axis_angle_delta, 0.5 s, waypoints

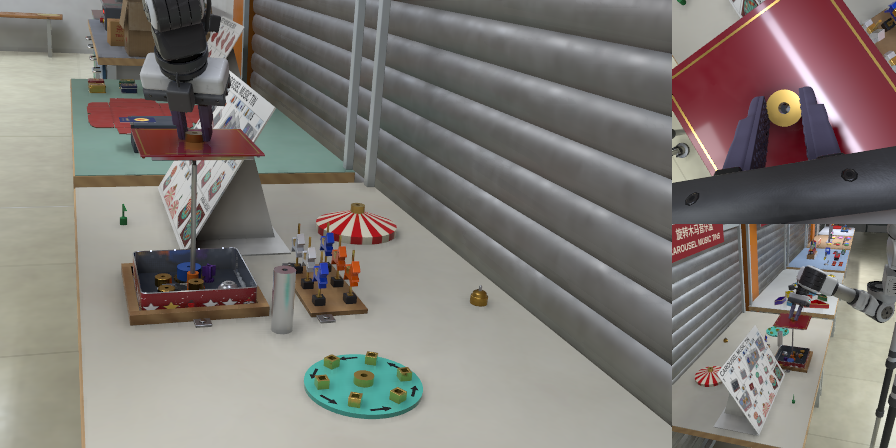R 643 -59 258, 19 51 -84, 93 -36 0, 25. Base. Camera 496 -1214 509, 29 90 -31, 96 -28 7

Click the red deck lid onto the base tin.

position: 0.0 0.1 -3.9; gripper: 0.0
base: 0.0 0.0 0.0
